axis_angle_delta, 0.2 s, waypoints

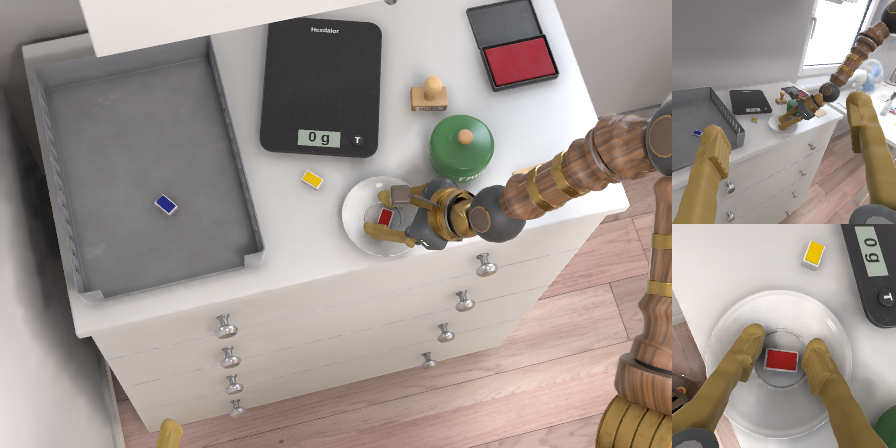R 454 -394 26, 65 12 -75, 17 -99 0, 35. L 422 27 322, 17 -98 -7, -89 -19 41, 100. Camera 278 142 1479, 14 -31 -94, -83 -55 6

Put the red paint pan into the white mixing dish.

right position: 0.0 0.0 0.1; rotation: -0.75 -0.34 0.56 0.1; gripper: 4.2
left position: 0.0 0.0 0.0; rotation: -0.23 -0.63 0.74 0.1
